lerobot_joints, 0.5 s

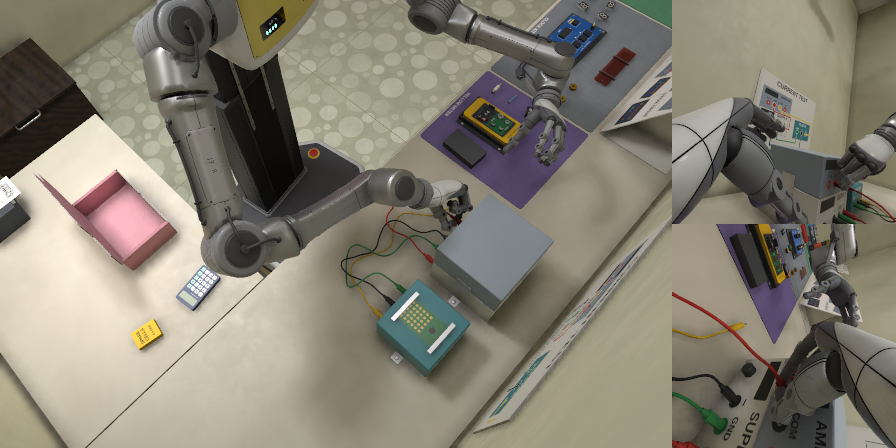R joints 44 43 -79 106 9 -37 7, 616 -56 115, 59 -9 -81, 14 99 0, 1, tips 17 37 123, 20 60 123, 7 48 68, -11 47 60. L joints 27 19 5 61 117 -76 -50, 652 156 166, -10 -95 -30, -68 29 -67, 104, tips 9 10 133, 25 -112 135, 6 -113 135, -11 -113 131. Torso joints 864. Camera 757 -590 1234, -30 30 -91, 81 59 -7
{"right_j1.pos": 43.6, "right_j2.pos": 42.6, "right_j3.pos": -78.5, "right_j4.pos": 106.4, "right_j5.pos": 9.4, "right_j6.pos": -37.3, "right_j7.pos": 6.9, "right_grip.pos": 1, "right_thumb_x.pos": 17.5, "right_thumb_y.pos": 37.5, "right_thumb_z.pos": 122.6, "right_index_x.pos": 20.0, "right_index_y.pos": 60.3, "right_index_z.pos": 122.6, "right_middle_x.pos": 7.0, "right_middle_y.pos": 48.3, "right_middle_z.pos": 67.7, "right_ring_x.pos": -11.0, "right_ring_y.pos": 47.0, "right_ring_z.pos": 60.3, "left_j1.pos": 26.6, "left_j2.pos": 19.4, "left_j3.pos": 4.7, "left_j4.pos": 60.8, "left_j5.pos": 116.8, "left_j6.pos": -76.5, "left_j7.pos": -50.2, "left_grip.pos": 100, "left_thumb_x.pos": 8.8, "left_thumb_y.pos": 9.9, "left_thumb_z.pos": 133.1, "left_index_x.pos": 24.9, "left_index_y.pos": -112.4, "left_index_z.pos": 134.9, "left_middle_x.pos": 6.5, "left_middle_y.pos": -112.6, "left_middle_z.pos": 135.3, "left_ring_x.pos": -11.4, "left_ring_y.pos": -113.2, "left_ring_z.pos": 131.3, "t1.pos": 864.4}

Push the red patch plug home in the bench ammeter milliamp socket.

{"right_j1.pos": 43.7, "right_j2.pos": 42.7, "right_j3.pos": -78.6, "right_j4.pos": 106.4, "right_j5.pos": 9.5, "right_j6.pos": -37.2, "right_j7.pos": 6.8, "right_grip.pos": 8, "right_thumb_x.pos": 17.1, "right_thumb_y.pos": 31.3, "right_thumb_z.pos": 121.6, "right_index_x.pos": 18.6, "right_index_y.pos": 66.2, "right_index_z.pos": 122.1, "right_middle_x.pos": 7.0, "right_middle_y.pos": 48.1, "right_middle_z.pos": 67.9, "right_ring_x.pos": -11.0, "right_ring_y.pos": 46.5, "right_ring_z.pos": 60.2, "left_j1.pos": 26.6, "left_j2.pos": 19.4, "left_j3.pos": 4.7, "left_j4.pos": 60.9, "left_j5.pos": 116.8, "left_j6.pos": -76.4, "left_j7.pos": -50.1, "left_grip.pos": 100, "left_thumb_x.pos": 8.8, "left_thumb_y.pos": 9.9, "left_thumb_z.pos": 133.1, "left_index_x.pos": 24.9, "left_index_y.pos": -112.5, "left_index_z.pos": 134.8, "left_middle_x.pos": 6.5, "left_middle_y.pos": -112.5, "left_middle_z.pos": 135.3, "left_ring_x.pos": -11.4, "left_ring_y.pos": -113.2, "left_ring_z.pos": 131.3, "t1.pos": 864.4}
